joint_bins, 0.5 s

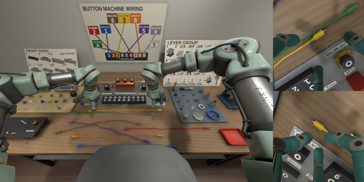R joints 107 16 -122 95 -108 94 133, 506 -134 73, 1 -29 -96, -3 95 -29, 24, tips 0 -20 146, 17 10 147, -17 10 147. L joints 93 43 -100 102 -138 117 111, 501 289 66, 0 28 -96, -3 96 28, 75, tips 0 52 147, 37 -21 147, -36 -21 147. Torso joints 306. Base. Head 0 42. Camera 110 1 547, 73 0 -68, 0 -100 0

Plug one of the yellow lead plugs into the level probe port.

128 128 128 128 128 128 128 42 128 128 128 128 128 128 128 128 128 128 127 128 128 128 129 128 63 128 114 128 118 134 128 137 133 128 128 128 128 128 128 128
